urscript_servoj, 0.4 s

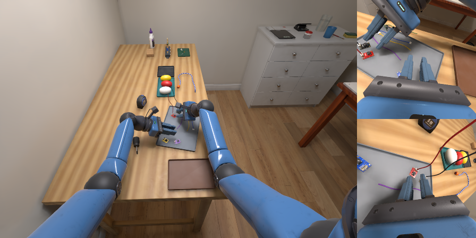R joints 2 36 65 29 -62 84, 784 -144 49, 63 41 -66, 77 -16 62, 22. L joints -11 43 46 61 -80 94, 663 -88 55, 0 -88 -48, -100 0 0, 22. Torso joints 580. Camera 110 -15 707, 69 -13 -72, -18 -98 0
servoj([0.0344, 0.6348, 1.1261, 0.5098, -1.0743, 1.4602]) # right
rq_move(196) # right
servoj([-0.1842, 0.7554, 0.7967, 1.0659, -1.3990, 1.6410]) # left
rq_move(196) # left
set_torso([0.580])

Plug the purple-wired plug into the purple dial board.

servoj([-0.0125, 0.6594, 1.1315, 0.2713, -1.1208, 0.7999]) # right
